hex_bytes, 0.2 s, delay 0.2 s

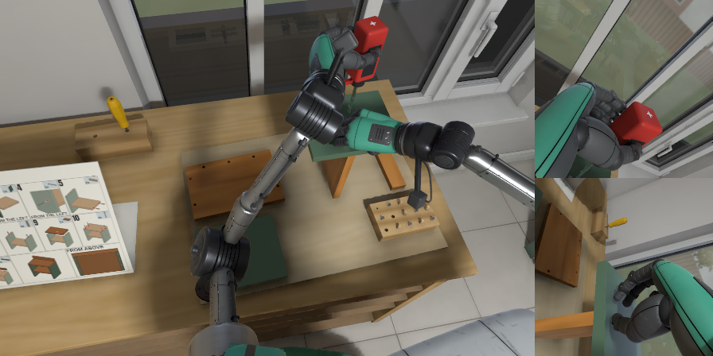R 175 632 457, -15 82 55, -96 -26 12, 15, tips 14 32 124, 24 62 125, 6 62 125, -10 40 66, -21 39 59. L 170 434 519, 81 26 53, 55 -1 -83, 38, tips 18 -20 125, 22 -72 126, 4 -73 125, -14 -74 122, -27 -69 109. Base. Camera 880, 1 87 50, 100 -1 0

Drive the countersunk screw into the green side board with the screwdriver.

800800800800800800C1A800800800800800800800800800800800800800800800800800800800800800C29800800800800800800800800800800800800800800800800800800
